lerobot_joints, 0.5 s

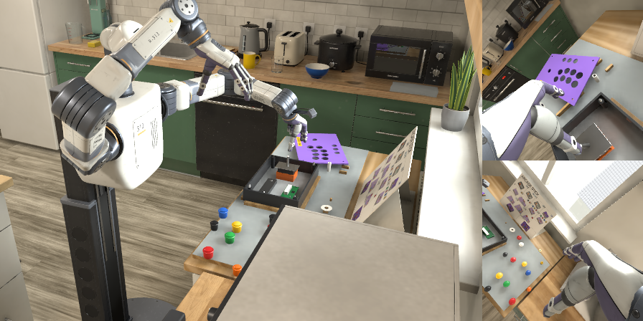R joints 143 40 -86 100 110 -94 51, 420 -120 519, 0 0 -100, 97 26 0, 96, tips 15 -12 123, 21 106 124, 4 106 125, -13 107 122, -28 104 102. L joints 87 69 -85 106 55 -105 107, 518 450 150, -1 -1 -100, -26 -97 1, 96, tips 15 10 124, 24 -100 126, 7 -104 126, -10 -41 65, -21 -39 58. Torso joints 701. Camera 795 -1181 897, -26 85 -45, 95 31 2
{"right_j1.pos": 142.8, "right_j2.pos": 39.9, "right_j3.pos": -86.0, "right_j4.pos": 100.0, "right_j5.pos": 109.7, "right_j6.pos": -94.3, "right_j7.pos": 50.8, "right_grip.pos": 100, "right_thumb_x.pos": 15.0, "right_thumb_y.pos": -12.0, "right_thumb_z.pos": 123.1, "right_index_x.pos": 21.1, "right_index_y.pos": 105.6, "right_index_z.pos": 124.2, "right_middle_x.pos": 4.0, "right_middle_y.pos": 106.3, "right_middle_z.pos": 125.3, "right_ring_x.pos": -12.5, "right_ring_y.pos": 106.7, "right_ring_z.pos": 121.6, "right_little_x.pos": -28.1, "right_little_y.pos": 104.4, "right_little_z.pos": 102.2, "left_j1.pos": 86.7, "left_j2.pos": 68.6, "left_j3.pos": -85.2, "left_j4.pos": 106.4, "left_j5.pos": 54.7, "left_j6.pos": -105.1, "left_j7.pos": 107.3, "left_grip.pos": 100, "left_thumb_x.pos": 14.8, "left_thumb_y.pos": 9.8, "left_thumb_z.pos": 123.8, "left_index_x.pos": 23.6, "left_index_y.pos": -100.0, "left_index_z.pos": 126.1, "left_middle_x.pos": 6.6, "left_middle_y.pos": -103.8, "left_middle_z.pos": 125.5, "left_ring_x.pos": -10.2, "left_ring_y.pos": -41.0, "left_ring_z.pos": 65.1, "left_little_x.pos": -21.2, "left_little_y.pos": -39.1, "left_little_z.pos": 58.4, "t1.pos": 700.9}

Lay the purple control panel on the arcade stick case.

{"right_j1.pos": 142.8, "right_j2.pos": 39.8, "right_j3.pos": -86.1, "right_j4.pos": 99.9, "right_j5.pos": 109.7, "right_j6.pos": -94.3, "right_j7.pos": 50.8, "right_grip.pos": 100, "right_thumb_x.pos": 14.9, "right_thumb_y.pos": -12.0, "right_thumb_z.pos": 123.1, "right_index_x.pos": 21.1, "right_index_y.pos": 105.6, "right_index_z.pos": 124.3, "right_middle_x.pos": 3.9, "right_middle_y.pos": 106.3, "right_middle_z.pos": 125.3, "right_ring_x.pos": -12.6, "right_ring_y.pos": 106.7, "right_ring_z.pos": 121.6, "right_little_x.pos": -28.1, "right_little_y.pos": 104.3, "right_little_z.pos": 102.2, "left_j1.pos": 82.5, "left_j2.pos": 75.3, "left_j3.pos": -85.0, "left_j4.pos": 92.6, "left_j5.pos": 52.7, "left_j6.pos": -76.7, "left_j7.pos": 75.1, "left_grip.pos": 100, "left_thumb_x.pos": 14.8, "left_thumb_y.pos": 9.8, "left_thumb_z.pos": 123.8, "left_index_x.pos": 23.9, "left_index_y.pos": -103.2, "left_index_z.pos": 125.0, "left_middle_x.pos": 6.6, "left_middle_y.pos": -104.0, "left_middle_z.pos": 125.5, "left_ring_x.pos": -10.2, "left_ring_y.pos": -40.2, "left_ring_z.pos": 65.4, "left_little_x.pos": -20.8, "left_little_y.pos": -39.2, "left_little_z.pos": 58.9, "t1.pos": 700.9}
